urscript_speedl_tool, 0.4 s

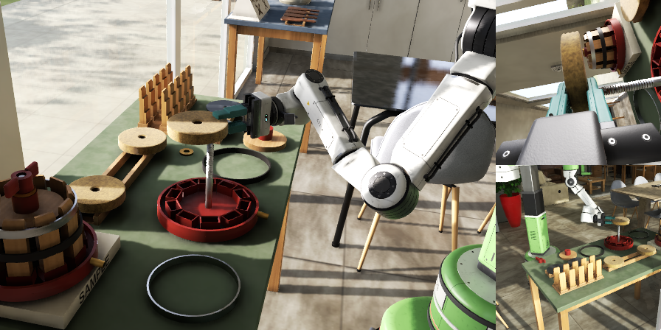R -32 475 1098, -86 3 -52, 3 100 1, 26. Base. Camera 692, 3 47 88, 100 -7 0

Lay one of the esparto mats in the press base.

speedl(in_tool([-0.052, 0.015, -0.034, 0.05, -0.15, 0.00]), a=5)
rq_move(255)
set_base([0.000, 0.000, 0.000])
